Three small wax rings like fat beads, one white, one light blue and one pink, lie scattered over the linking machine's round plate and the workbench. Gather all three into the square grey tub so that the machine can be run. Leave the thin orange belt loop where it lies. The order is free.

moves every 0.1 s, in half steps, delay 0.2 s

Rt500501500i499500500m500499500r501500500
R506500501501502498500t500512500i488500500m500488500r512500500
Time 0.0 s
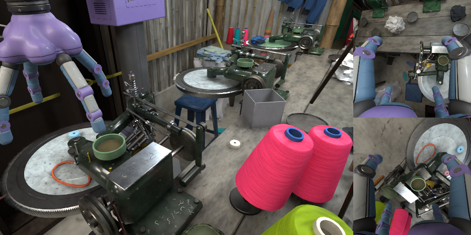C531 R443552348500600500557500582195t500390679i609500679m500609679r391500679 L595493571555582486509477403195t500610679i610500679m500390679r390500679

R514502502503506493500
R527504504507510485500t500510499i489500499m500489499r511500499
R543506507508514477500t500506499i490500499m500490499r510500499
R558506509511518472500t500505500i489500500m500489500r511500500
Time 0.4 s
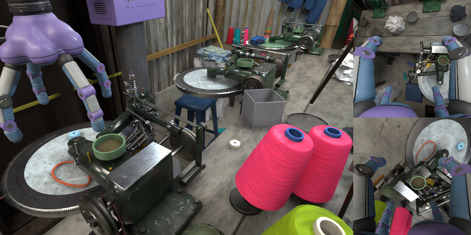C531 R446553349505600502560495580175t500403679i597500679m500597679r403500679 L595493571555582486509477403195t500610679i610500679m500390679r390500679

R569504512512520468500t500506500i488500500m500488500r512500500
R574500512511520467500t500507500i487500500m500487500r513500500
R576498513512520466500t500508500i488500500m500488500r512500500
R577498514512518464500t500508500i488500500m500488500r512500500
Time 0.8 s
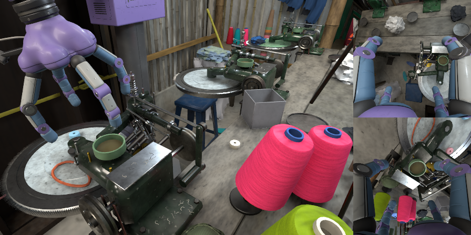C531 R460553352526596508567476570153t500410679i583500679m500583679r417500679 L595493571555582486509477403195t500610679i610500679m500390679r390500679

R580496513512518464500t500509500i488500500m500488500r512500500
R581494516512518466500t500509500i488500500m500488500r512500500
R577494518510520465500t500510500i488500500m500488500r512500500
R575494519511520463500t500510500i488500500m500488500r512500500
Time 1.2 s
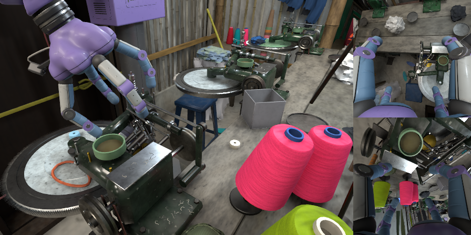C531 R477552355550586511567454558128t500421679i569500679m500569679r431500679 L595493571555582486509477403195t500610679i610500679m500390679r390500679

R572492520511520463500t500512500i488500500m500488500r512500500
R570492519510520465500t500512500i488500500m500488500r512500500
R566492520510520465500t500512500i495500500m500495500r505500500
R559494521510522465500t500512500i495500500m500495500r505500500
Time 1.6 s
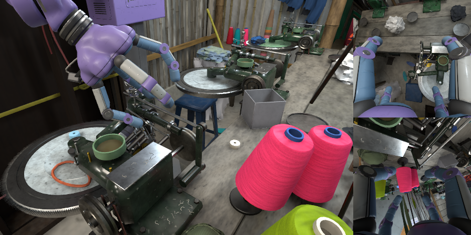C531 R493550359571570508561434544100t500435679i554500679m500554679r446500679 L595493571555582486509477403195t500610679i610500679m500390679r390500679

R552496520510524465500t500512500i496500500m500496500r504500500
R547496522509524467500t500501499i496500499m500496499r504500499
R543500522510526469500t500505498i488500497m500488497r512500497
R536502523511528472500t500502500i497500500m500497500r503500500
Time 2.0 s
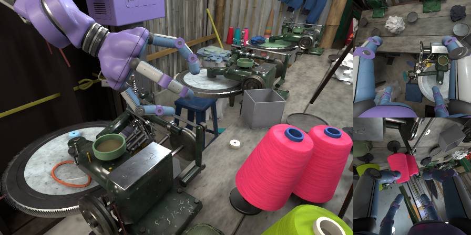C531 R504548362585553500551420531082t500448679i550500679m500550679r450500679 L595493571555582486509477403195t500610679i610500679m500390679r390500679

R528504524510530474500t500509499i492500498m500492498r508500498
R524504524509532476500t500502502i505500502m500505502r495500502
R518506528510534478500t500501501
R513506528512532484500t500498501
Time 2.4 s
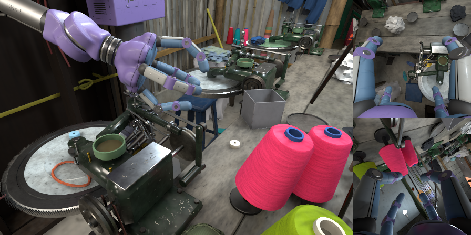C531 R512548367592535483538408514069t500453678i542500677m500542677r458500677 L595493571555582486509477403195t500610679i610500679m500390679r390500679

R508508526512528488500
R509510524512524492500m500501500r499500500
R512512527514524493500
R515516534520528496500
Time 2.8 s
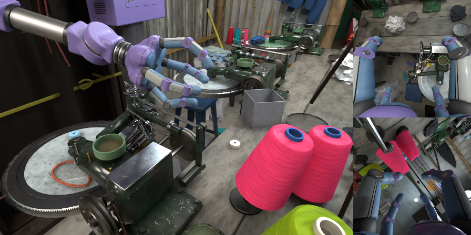C531 R513550371590529466530405499077t500452679i548500679m500548679r452500679 L595493571555582486509477403195t500610679i610500679m500390679r390500679

R517518539521528497500
R519518535522522499500
R520520533523520502500
R524522533525518503500
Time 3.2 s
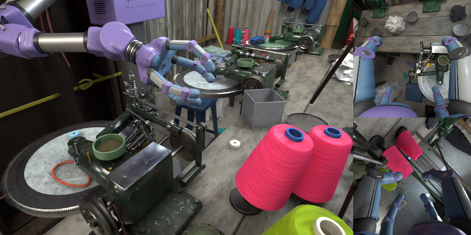C531 R516553378583533454526406480077t500452679i548500679m500548679r452500679 L595493571555582486509477403195t500610679i610500679m500390679r390500679

R529526533524514505500
R532532530525512507500
R537538530529512509500
R542542533530510512500
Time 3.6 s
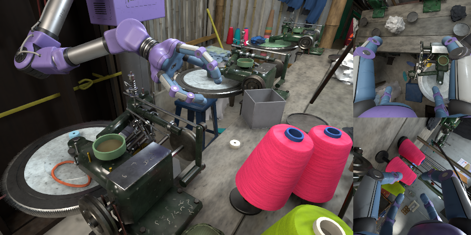C531 R522559385576544453526412460077t500452679i548500679m500548679r452500679 L595493571555582486509477403195t500610679i610500679m500390679r390500679

R548550535531510514500
R554558536534510518500
R556566537535508519500
R556568537535508520500
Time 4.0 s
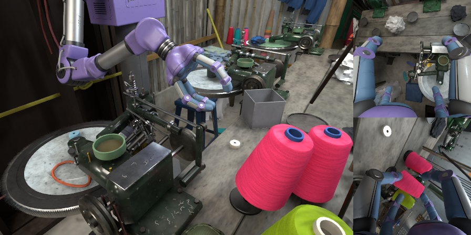C531 R532570392568561459530426439077t500452679i548500679m500548679r452500679 L595493571555582486509477403195t500610679i610500679m500390679r390500679

R554572536531510523500
R555574534530512525500
R554576532530512525500
R550576530528514526500
